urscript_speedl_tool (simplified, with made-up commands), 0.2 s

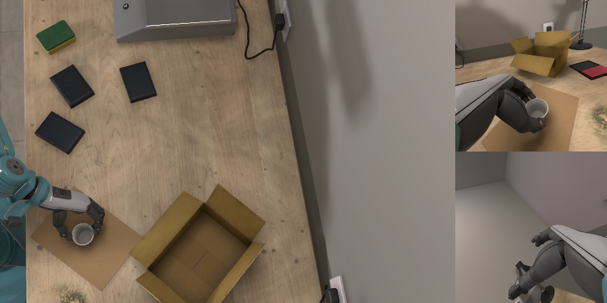R -366 799 -103, 88 -7 46, 44 -20 -88, 96, tips 15 -12 123, 21 106 124, 4 106 125. L -229 1233 241, 17 84 -51, -95 0 -31, 43, tips 16 -15 124, 21 -74 125, 4 -72 125. Camera 1278, 8 94 34, 100 -8 0

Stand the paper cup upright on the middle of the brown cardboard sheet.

right: speedl(in_tool([0.000, 0.000, 0.000, 0.00, 0.00, 0.00]), a=5)
right: rq_move(0)
right: set_thumb([0.000, 0.000, 0.000])
right: set_index([0.000, 0.000, 0.000])
right: set_middle([0.000, 0.000, 0.000])
left: speedl(in_tool([0.000, 0.000, 0.000, 0.00, 0.00, 0.00]), a=5)
left: rq_move(128)
left: set_thumb([0.000, 0.010, 0.000])
left: set_index([0.000, -0.011, 0.000])
left: set_middle([0.000, -0.010, 0.000])
